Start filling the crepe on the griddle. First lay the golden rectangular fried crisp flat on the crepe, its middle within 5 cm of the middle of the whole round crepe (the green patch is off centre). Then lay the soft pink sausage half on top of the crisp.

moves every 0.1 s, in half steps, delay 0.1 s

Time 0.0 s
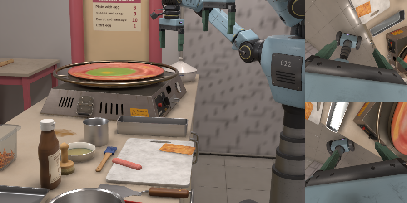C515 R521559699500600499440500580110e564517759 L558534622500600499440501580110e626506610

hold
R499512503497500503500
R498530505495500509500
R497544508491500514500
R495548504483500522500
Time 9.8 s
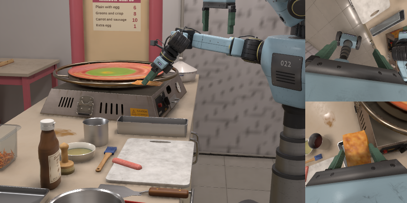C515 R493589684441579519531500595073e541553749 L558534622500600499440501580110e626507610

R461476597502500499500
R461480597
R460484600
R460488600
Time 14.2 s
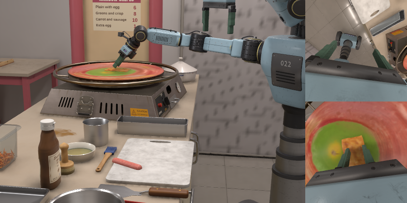C515 R454593786441579518529500596037e560562774 L558534622500600499440501580110e626507610

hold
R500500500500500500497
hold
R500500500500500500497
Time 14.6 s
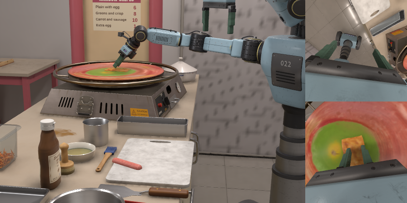C515 R454593786441579518529500596031e560562774 L558534622500600499440501580110e626507610

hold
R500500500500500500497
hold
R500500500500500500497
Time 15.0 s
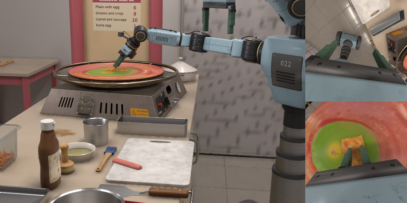C515 R454593786441579518529500596025e560562774 L558534622500600499440501580110e626507610

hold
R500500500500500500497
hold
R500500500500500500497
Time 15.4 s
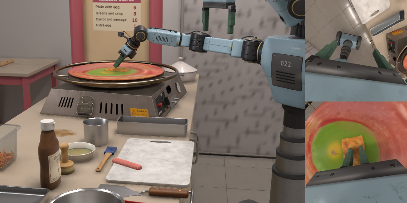C515 R454593786441579518529500596019e560562774 L558534622500600499440501580110e626507610

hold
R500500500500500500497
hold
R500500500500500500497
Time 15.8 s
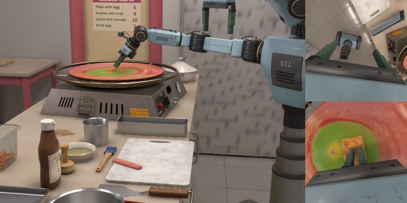C515 R454593786441579518529500596013e560562774 L558534622500600499440501580110e626507610

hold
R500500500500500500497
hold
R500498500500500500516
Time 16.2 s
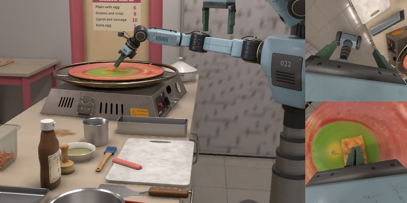C515 R454593786441579518529500596003e560562774 L558534622500600499440501580110e626507610

R501488491
R501476476500500500525
R506468450
R508466428500500500524
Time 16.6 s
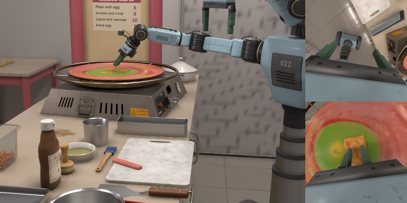C515 R454590782441579518529500596038e560561774 L558534622500600499440501580110e626507610

R509470408501498502500
R510478397501496502524
R513486392501492502500
R511488388499488503524
